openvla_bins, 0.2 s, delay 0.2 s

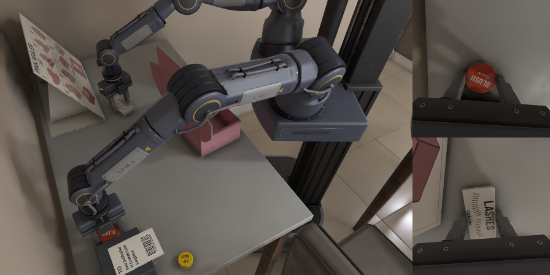R -327 -127 1172, 0 68 74, 68 -54 50, 49. L -264 253 824, -1 67 74, 83 -41 38, 55. Base. Camera 800, 1 -67 -74

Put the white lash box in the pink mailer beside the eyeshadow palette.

143 94 111 128 118 116 90 134 93 121 128 121 120 108 128 128 128
